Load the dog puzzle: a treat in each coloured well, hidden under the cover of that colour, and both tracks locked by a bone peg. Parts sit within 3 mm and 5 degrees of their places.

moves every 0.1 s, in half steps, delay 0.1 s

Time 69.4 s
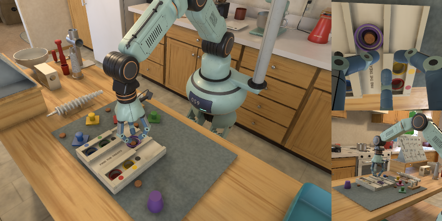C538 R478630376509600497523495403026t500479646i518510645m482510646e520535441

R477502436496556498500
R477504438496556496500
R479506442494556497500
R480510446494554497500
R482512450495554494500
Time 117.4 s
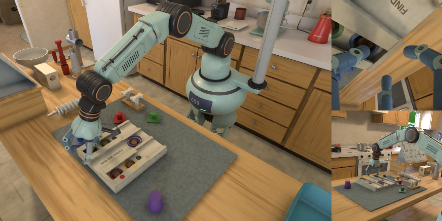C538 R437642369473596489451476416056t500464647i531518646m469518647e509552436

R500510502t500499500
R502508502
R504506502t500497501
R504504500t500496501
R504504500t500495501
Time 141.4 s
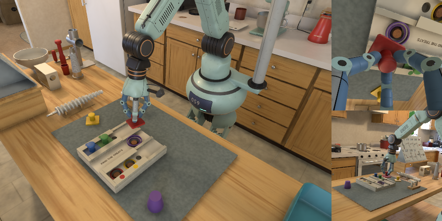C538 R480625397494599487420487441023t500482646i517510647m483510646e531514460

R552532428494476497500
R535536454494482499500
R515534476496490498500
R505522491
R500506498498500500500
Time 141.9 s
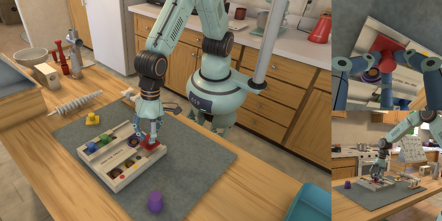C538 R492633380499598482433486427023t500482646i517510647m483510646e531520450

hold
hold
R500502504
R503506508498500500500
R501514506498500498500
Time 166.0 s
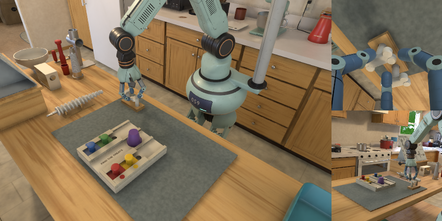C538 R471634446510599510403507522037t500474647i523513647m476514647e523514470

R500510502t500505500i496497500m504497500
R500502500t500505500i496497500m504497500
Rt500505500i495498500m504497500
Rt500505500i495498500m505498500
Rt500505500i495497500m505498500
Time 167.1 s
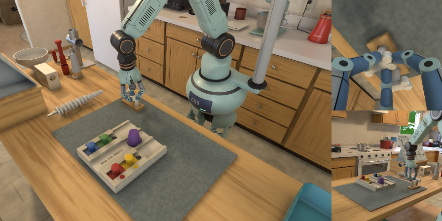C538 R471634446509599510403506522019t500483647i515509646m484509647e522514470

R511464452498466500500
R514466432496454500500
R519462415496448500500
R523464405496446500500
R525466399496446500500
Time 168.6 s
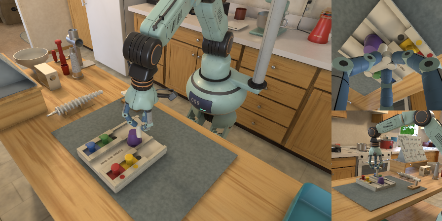C538 R486615375494599509460506409019t500483647i515509646m484509646e530527442

R507542471500476500500
R505540487500490500500
R502524496
hold
hold
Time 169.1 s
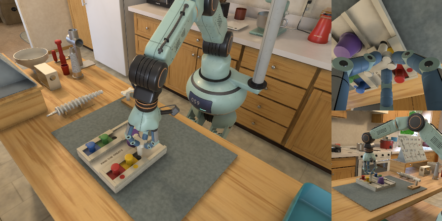C538 R488625367492599508479506402019t500483647i515509646m484509646e530533436

hold
R500500500500498500500
hold
R494502501502500502500
R490506499504500504500
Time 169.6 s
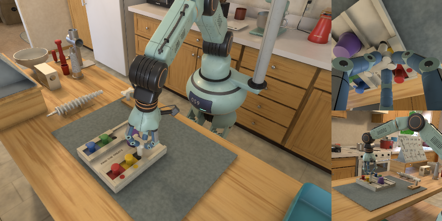C538 R488625368491599508480506402019t500483647i515509646m484509646e530533436

R494508499504500504500
R498510498i497497499m504496498
R500516500
R500524500
R500524500
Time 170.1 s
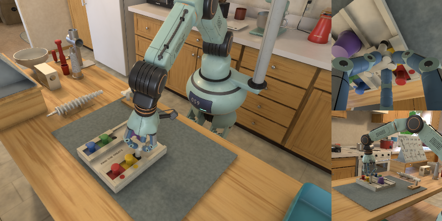C538 R487628368489599510480508402019t500483647i515509647m484509646e529536434

R500522500
R500518500
R500520500
hold
hold
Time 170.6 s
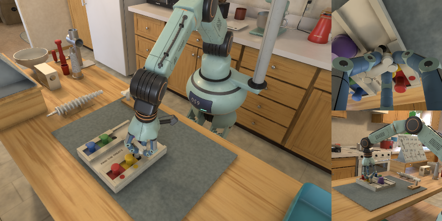C538 R487633367489599510480508402019t500483646i515509647m484509646e529537433

hold
R498494500
R500482500500498500500
R500472500
R502470500
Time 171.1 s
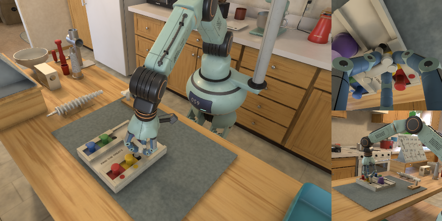C538 R487630367489599510480508402019t500483647i515509647m484509646e529537433

R500480500
hold
R500500500
hold
hold
R500496502502504498500
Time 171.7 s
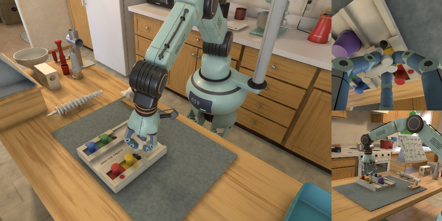C538 R487627367489599510480508402019t500483647i515509647m484509646e530535434

R500494504502506496500m502496498
R500500502
R500506502
R502514500
R500522500
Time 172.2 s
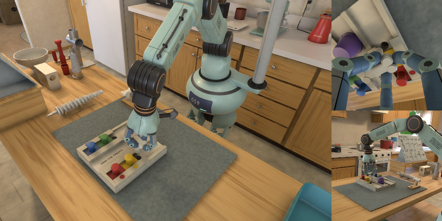C538 R487628368491599511478509403019t500483647i515509647m484509646e529536434

R500524500
R500522500
R500520500
R500516500
hold
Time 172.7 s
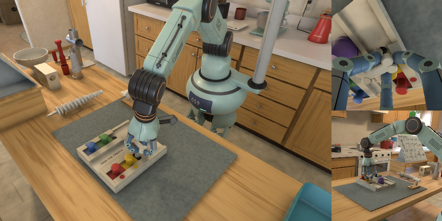C538 R487633368491599511478509403019t500483646i515509647m484509646e529538433

Rt500505498i497496498m502497499
R498506502
hold
R498502502
R500490500
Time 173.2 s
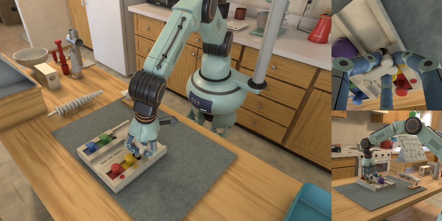C538 R487634368491599511478509403014t500486645i513506645m484507645e528538433

R502478498i496499498m505499498
R504470498t500500501i498501499m504500499
R502470498i499501500
R500482500t500501500m501498500
Rt500502499
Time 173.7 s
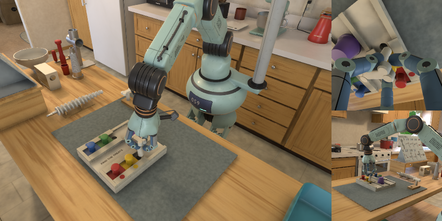C538 R487628367491599511478509403011t500486646i510506644m487508645e529536434

R500500500i499500500m500497500
hold
R500498500
R497494506502498496500m502498499
R493490511505498491500
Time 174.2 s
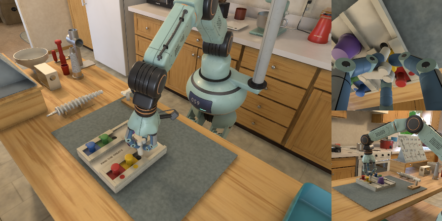C538 R487627368492599511479510403011t500487646i510506644m486507646e529536434

R493496509t500502499
R496504502502500496500
R500514500500500498500
R500522500
R500526500m501498499
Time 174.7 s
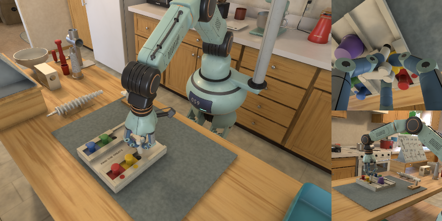C538 R487629369496599513479512403010t500487645i510506644m487507645e527538433

R500524500
R500518500
R500514500
R500508500
hold
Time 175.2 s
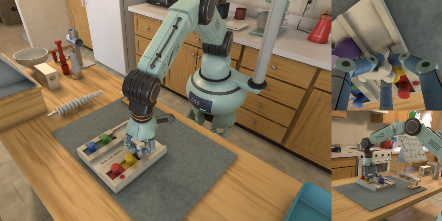C538 R487634369496599513479512403010t500488645i510506644m486507645e527539432

hold
R500492500
R500482500m501498500
R500474500
R500472500
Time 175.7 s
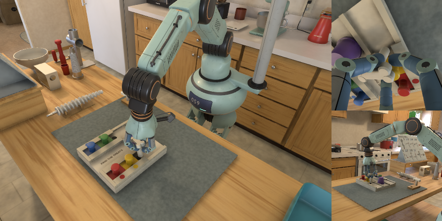C538 R487631369496599513479512403010t500488645i510506644m486507646e527539433

R500482500i500499500
R500494500
hold
hold
R498500500496510500500
R496500500490518499500
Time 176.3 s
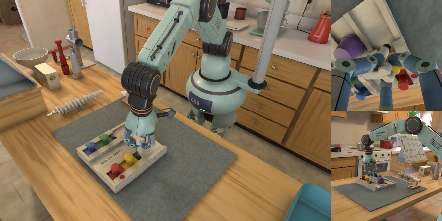C538 R486628369496599513479512403010t500488645i510505644m486507646e527537433

R494500501488520499500
R496500500490520499500
R498502500494512499500
R498506500
R500516500
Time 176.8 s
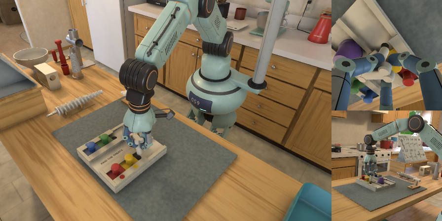C538 R486628369498600505464504407010t500488645i510505644m486506646e527535436

R500524500
R500524500
R500520500
R500518500
R500516498
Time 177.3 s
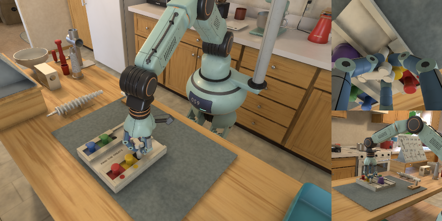C538 R486634369498600505464504407010t500488645i510505644m486506646e526537435

Rt500501500i499500500m504500499
R500502500
hold
Rt500502501i500500502m502499501
R500500500502500502500
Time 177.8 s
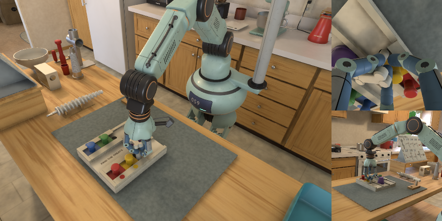C538 R485636369498600505464504407007t500489645i509505644m490506645e526537435

R500502500505494506500t500503501i499499502m502498501
R502502498509488507500t500500501i497498500m499500500
R504502498513484511500t500499500i496498500
R506502497516480514500i495498500
R509504495518476516500t500502499i499500499m502499499
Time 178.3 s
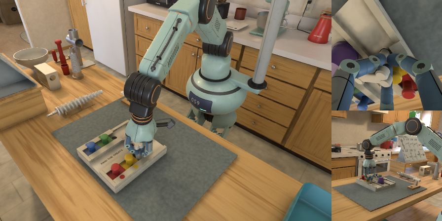C538 R486636369492599511471508405004t500490647i507504646m490506646e527539432

R509506495518476516500t500506498i496498497m506496497
R509506495518476516500
R510506497518478514500
R506504497511488509500
R502502500504496504500
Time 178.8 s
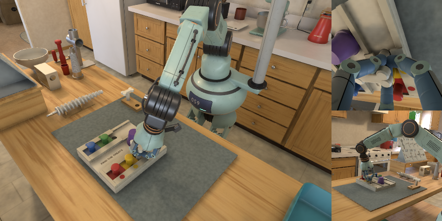C538 R487637368475594523491522403000t500492646i505504646m492505645e532543427

hold
hold
R498498500499492494500t500503499i498498499m502498499
R496500502499484490500
R496502504499488494500
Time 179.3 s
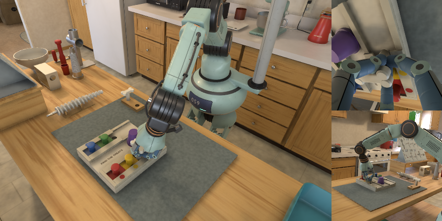C538 R488638368474593524495524403000t500492646i505504646m492505645e533543427

R500506502m503498499
R502508500
R500508500
R500506500
hold
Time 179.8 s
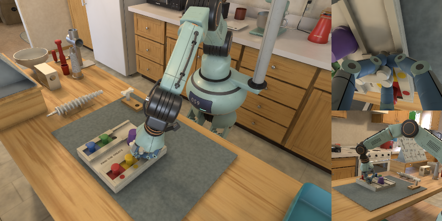C538 R487639368475594522501523403000t500492646i506504646m492505646e532543427

R500500500
hold
Rt500502499m502498499
R500500498t500501500i499499500m501499500
R500500496t500499500i501501500m499501500
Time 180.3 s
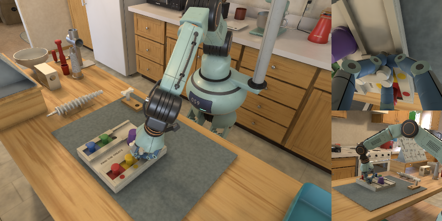C538 R487639368475594522501523403000t500492646i506504646m492505646e532543427

R500500496t500497500i503502500m497502500
R502500496t500495500i505503500m495503500
Rt500484499i515508500m486508500
R504500498t500479499i519510500m482510500
R506500497t500484500m487507500
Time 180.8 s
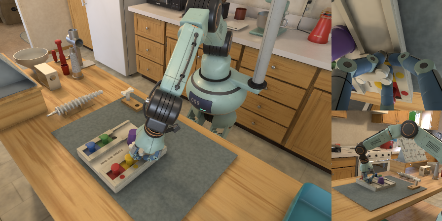C538 R487639367475594522501523403015t500484647i512508646m486509646e532544427

R506500495i512506501m492504501
R506502495i508504501m495502501
R508502497i502501500
R508500497m499500500
R507498495m501499500
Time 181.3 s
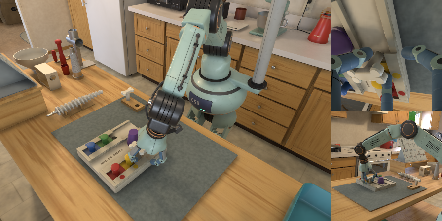C538 R489640366475594522501523403048t500469647i528516646m472516647e533544426

R509496493i499500500
R509492495
R508484497
R508476497
R506466501
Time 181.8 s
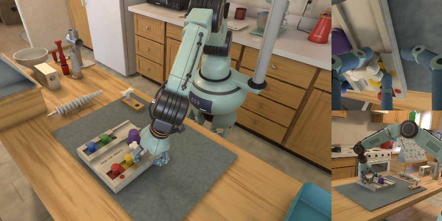C538 R491637365475594522501523403047t500468647i527516646m473516647e534543426

R502460504
R497458510
R495462513
R495476509
hold
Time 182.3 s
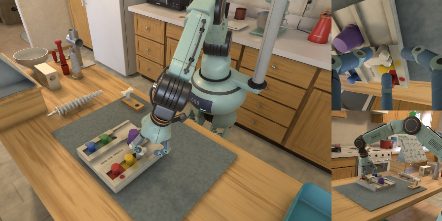C538 R492627367475594522501523403047t500468647i527516646m473516647e535538429

hold
hold
R509520489
R514538478
R508544483
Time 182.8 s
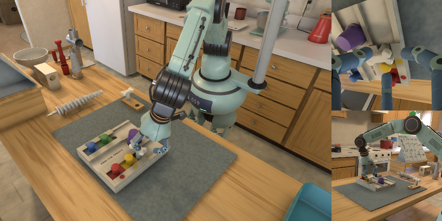C538 R492628366475594522501523403047t500468647i527516646m473516647e535538429

R497536494
R494522497
R493512495
R495504494
R498502496
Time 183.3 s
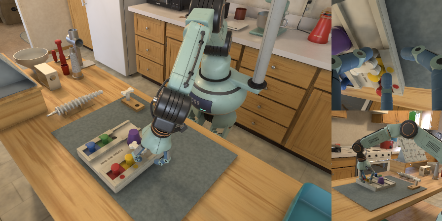C538 R492636363475594522501523403047t500468647i527516646m473516647e535544425

R498500498
hold
hold
R498500498
hold
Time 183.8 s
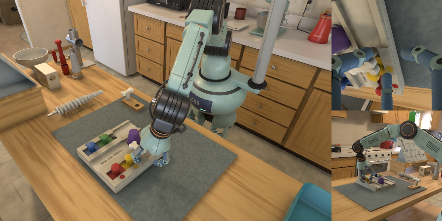C538 R492636363475594522501523403047t500468647i527516646m473516647e534545425

hold
hold
R502496504
R507488507
R505468511
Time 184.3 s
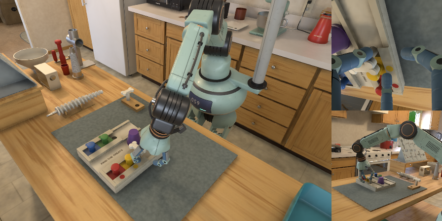C538 R491636363475594522501523403047t500468647i527516646m473516647e534544425

R500452516
R499464512
R498486504
R500500500
hold
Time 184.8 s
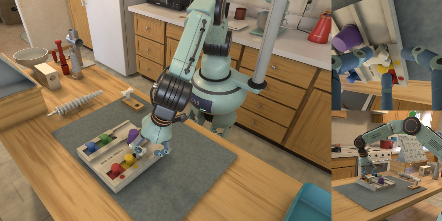C538 R492628366475594522501523403047t500468647i527516646m473516647e535539428

hold
hold
hold
hold
R496488515498504498500
R490476533494508499500
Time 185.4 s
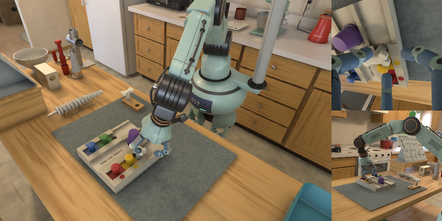C538 R492628366475594522501523403047t500468647i527516646m473516647e535538430

R484474558490514499500
R481480579486520500500
R475484597484522500500
R468484610484524500500
R469488614486524498500
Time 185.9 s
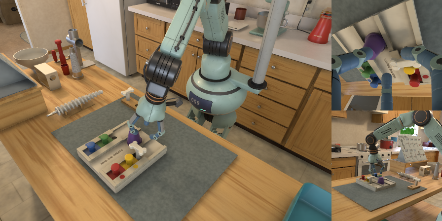C538 R488623383478596515487513402047t500468647i527516646m473516647e535523444

R469490616487524495500
R469492616488522497500
R469494616488522497500
R469496616487522495500
R467496616487522495500
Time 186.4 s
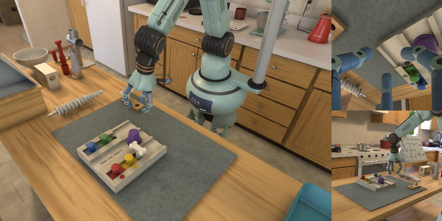C538 R480620414483598506466500406047t500468647i527516646m473516647e536510466

R469498614487524495500
R469500616489524495500
R467504616489524495500
R467506613487524495500
R471510600489524493500
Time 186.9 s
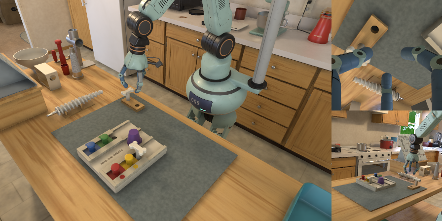C538 R472620446488599496446490417047t500468647i527516646m473516647e539504480

R475514583491522493500
R484522552494514497500
R491526525498508498500
R495518507
R498506500
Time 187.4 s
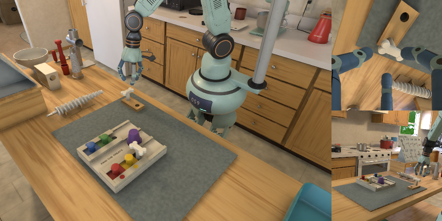C538 R466625464491599489432486428047t500468647i527516646m473516647e535505484

hold
hold
R500522500500498502500t500505500i497498500m504497500
R500544498
R498546496t500505500i497498500m505498500
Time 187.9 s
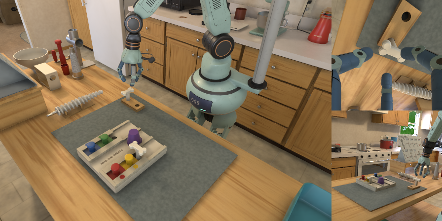C538 R466627465491599490433486428045t500470647i527516646m474515647e534505484

R498538496t500505500i497498500m505498500
R500524498t500505500i497498500m505498500
R500510500t500505500i497498500m504497500
R500502500t500505500i497498500m504497500
Rt500505500i497498500m504497500
